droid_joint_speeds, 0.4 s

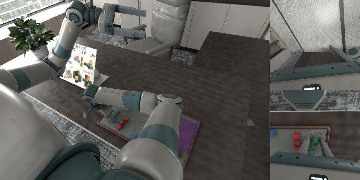R joints 59 -4 -98 100 -131 95 -65, 411 152 20, 17 -2 -98, 16 99 0, 45. L joints 53 30 -27 123 -111 62 -6, 624 28 506, 48 -85 -21, -87 -44 -21, 128. Torso joints 779. Base. Camera 98 -269 746, 57 40 -72, 51 -86 -8

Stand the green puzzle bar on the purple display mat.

[0.00, -0.01, 0.00, -0.01, 0.01, 0.00, 0.00, 0.91, 0.00, 0.00, 0.00, 0.00, 0.00, 0.00, 0.00, 0.00, 0.000, 0.000, 0.000, 0.000]
